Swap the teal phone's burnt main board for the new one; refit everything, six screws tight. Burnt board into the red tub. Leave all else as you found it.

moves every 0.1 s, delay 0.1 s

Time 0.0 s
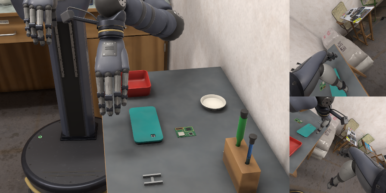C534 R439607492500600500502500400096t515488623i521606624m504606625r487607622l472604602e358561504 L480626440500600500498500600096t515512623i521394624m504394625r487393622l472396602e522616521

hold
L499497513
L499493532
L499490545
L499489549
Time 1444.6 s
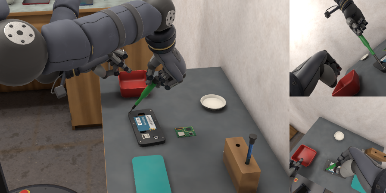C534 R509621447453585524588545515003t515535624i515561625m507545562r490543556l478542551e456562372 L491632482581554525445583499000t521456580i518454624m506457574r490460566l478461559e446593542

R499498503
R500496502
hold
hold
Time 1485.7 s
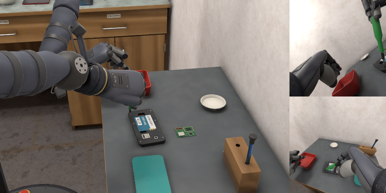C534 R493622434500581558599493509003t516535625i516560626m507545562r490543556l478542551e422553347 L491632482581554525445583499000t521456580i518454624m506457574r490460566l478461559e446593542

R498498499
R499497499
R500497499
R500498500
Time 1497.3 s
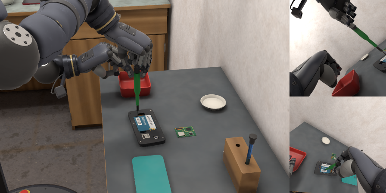C534 R498614447501600500599499487003t516535624i516560626m507545562r490543556l478542551e455564372 L491632481581554525445583499000t521456580i518454624m506457574r490460566l478461559e432597544

R503500516491500505500e521501528
R503500516491499505500
R503500516491499505500
R502502516491500505500
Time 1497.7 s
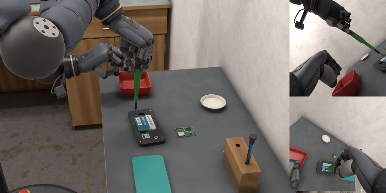C534 R499614453495599488599503486003t516535625i516560626m507545562r490543556l478542551e463565384 L491632482581554525445583499000t521456580i518454624m506457574r490460566l478461559e432597544

R502502515491500504500
R502503515491500504500
R503504516491500505500
R503504516491500505500
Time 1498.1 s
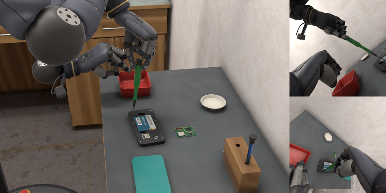C534 R499615458489596476599508485003t516535625i516560626m507545562r490543556l478542551e467565393 L491632481581554525445583499000t521456580i518454624m506457574r490460566l478461559e432597544

R502504515491500504500
R502505515491500504500
R502506514491500505500
R502506513492500504500
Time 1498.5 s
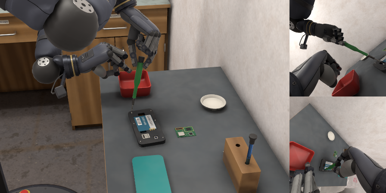C534 R500617464482591463598513483003t516535625i516560626m507545562r490543556l478542551e471565407 L491632481581554525445583499000t521456580i518454624m506457574r490460566l478461559e432597544

R501504508495500502500
R500501503
hold
hold
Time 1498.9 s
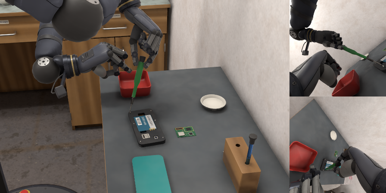C534 R501618468478587456597516482003t516535625i516560626m507545562r490543556l478542551e472565414 L491632482581554525445583499000t521456580i518454624m506457574r490460566l478461559e432597544

hold
hold
R500500501
hold
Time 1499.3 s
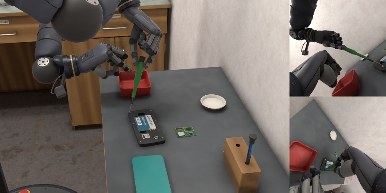C534 R501618468478587457597515482003t516535625i516560626m507545562r490543556l478542551e472565414 L491632481581554525445583499000t521456580i518454624m506457574r490460566l478461559e432597544

hold
R500500499
R500501499
R500502499
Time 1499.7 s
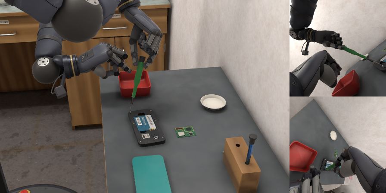C534 R501619468478587457597515482003t516535625i516560626m507545562r490543556l478542551e472565414 L491632481581554525445583499000t521456580i518454624m506457574r490460566l478461559e432597544

R500502499e502497499
hold
hold
hold
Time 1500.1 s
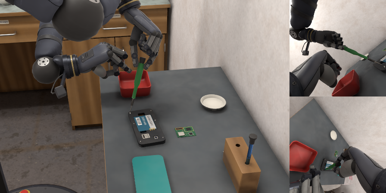C534 R501619467478587457597515482003t516535625i516560626m507545562r490543556l478542551e473565414 L491632481581554525445583499000t521456580i518454624m506457574r490460566l478461559e432597544

R500500500
R500501500
hold
R500501500
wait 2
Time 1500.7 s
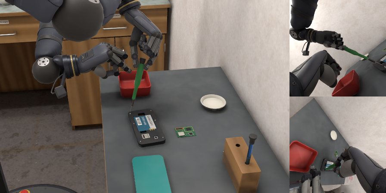C534 R501620467478587457597515482003t516535625i516560626m507545562r490543556l478542551e472565414 L491632481581554525445583499000t521456580i518454624m506457574r490460566l478461559e432597544

hold
R499500501
hold
hold
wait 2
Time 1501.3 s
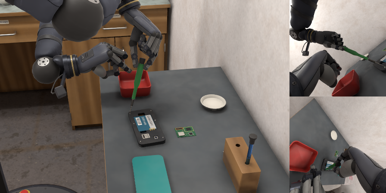C534 R501620468478587457597515482003t516535625i516560626m507545562r490543556l478542551e472565414 L491632481581554525445583499000t521456580i518454624m506457574r490460566l478461559e432597544

hold
hold
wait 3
R500500501
R501500501
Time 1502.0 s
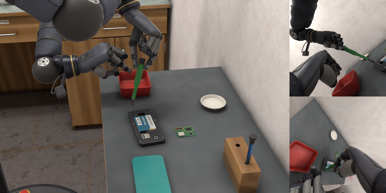C534 R501620468478587457597515482003t516535625i516560626m507545562r490543556l478542551e472565414 L491632481581554525445583499000t521456580i518454624m506457574r490460566l478461559e432597544

hold
hold
hold
R499500499
hold
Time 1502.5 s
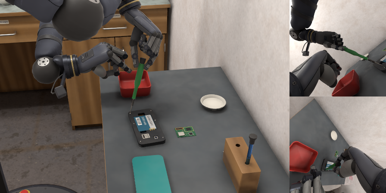C534 R501620468478587457597515482003t516535625i516560626m507545562r490543556l478542551e472565414 L491632481581554525445583499000t521456580i518454624m506457574r490460566l478461559e432597544

hold
hold
hold
R500500499
